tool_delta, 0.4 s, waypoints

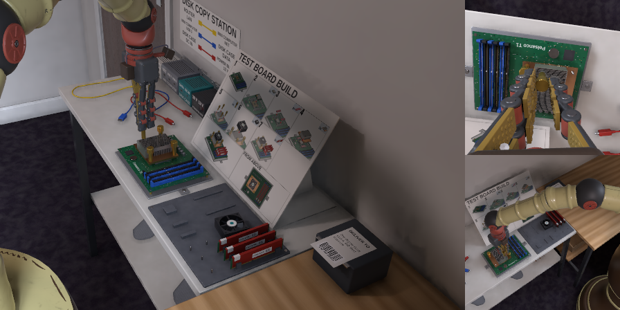R -198 698 1206, 0 100 -2, -65 1 76, 16. Camera 830, 2 55 83, 100 -4 0

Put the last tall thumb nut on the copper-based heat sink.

R484557530499499450484
